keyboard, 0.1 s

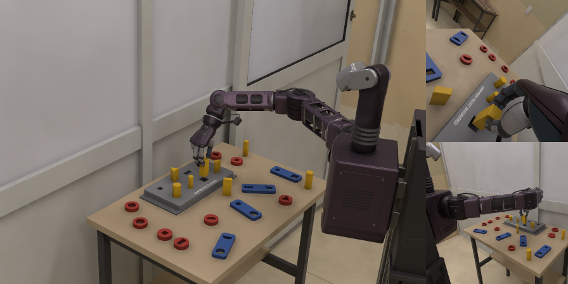R 16 953 1783, 2 100 1, -60 2 -80, 17, tips 13 24 104, 20 54 105, 6 54 105, -8 35 47, -18 35 43. Base. Camera 1051, 2 44 90, 100 -5 0

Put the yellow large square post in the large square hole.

> f3 w1 x15
